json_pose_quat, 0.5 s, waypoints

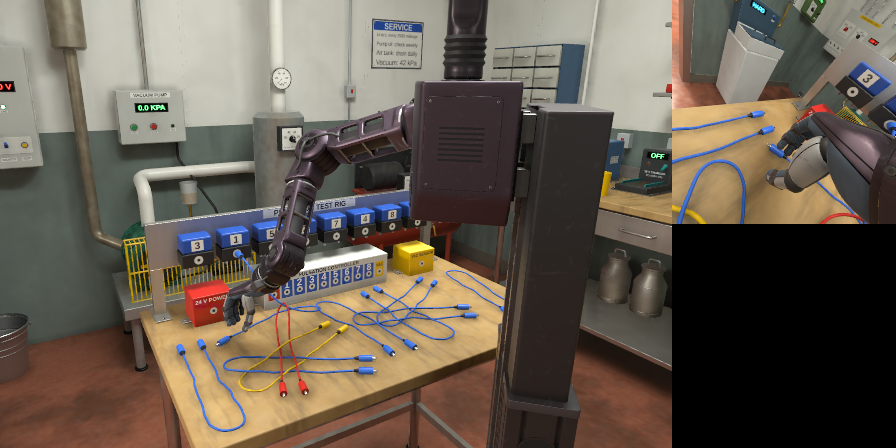R 500 -50 891, 11 12 -99, 95 -29 7, 28, tips 13 19 104, 18 59 105, 3 59 105, -10 60 102, -23 62 91. Base. Camera 40 840 1414, 24 -93 -28, -97 -26 0
{"arm": {"position": [0.500, -0.050, 0.891], "rotation": [0.016, -0.799, -0.596, -0.083], "gripper": 0.028, "thumb": [0.013, 0.019, 0.104], "index": [0.018, 0.059, 0.105], "middle": [0.003, 0.059, 0.105], "ring": [-0.010, 0.060, 0.102], "little": [-0.023, 0.062, 0.091]}, "base": [0.000, 0.000, 0.000]}

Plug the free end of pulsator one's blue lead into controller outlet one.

{"arm": {"position": [0.550, -0.076, 0.831], "rotation": [0.004, -0.810, -0.582, -0.076], "little": [-0.024, 0.061, 0.092]}}
